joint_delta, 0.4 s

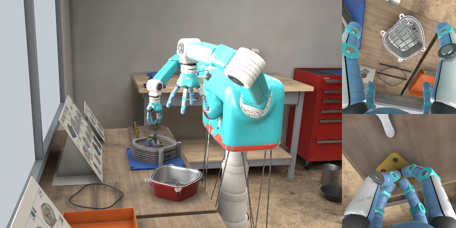R joints 89 97 -112 125 89 -58 107, 329 -429 873, -1 0 -100, 42 -91 0, 0, tips 0 -6 123, 14 0 123, 0 6 123, -16 0 123. L joints 115 81 -76 129 -53 93 -132, 299 240 1140, -1 1 -100, -90 43 1, 126, tips 0 73 123, 73 0 123, 0 -73 123, -73 0 123. Torso joints 429. Base. Camera 600 1528 1469, -18 -95 -26, -98 17 3

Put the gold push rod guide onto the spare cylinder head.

R527472531534517462407500t500512492i481500489m500482488r519500489 B500500500
